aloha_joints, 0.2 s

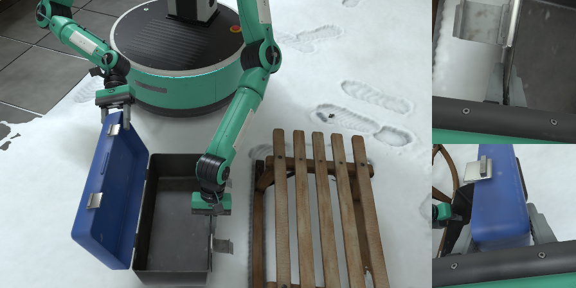R joints 35 16 -72 95 -19 -47 81, 611 87 313, 81 43 -39, 35 -90 -25, 55. L joints 34 26 -34 47 -150 50 32, 715 427 109, 37 11 -92, 36 -93 3, 4. Torso joints 166. Camera 1179 626 1076, -61 -24 -75, -37 93 1
[0.597, 0.459, -0.599, 0.829, -2.619, 0.880, 0.550, 0.04, 0.603, 0.286, -1.263, 1.649, -0.333, -0.812, 1.415, 0.50, 0.166]

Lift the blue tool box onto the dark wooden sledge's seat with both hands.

[0.564, 0.531, -0.573, 0.999, -2.604, 0.957, 0.594, 0.00, 0.653, 0.293, -1.268, 1.735, -0.274, -0.889, 1.371, 0.41, 0.166]
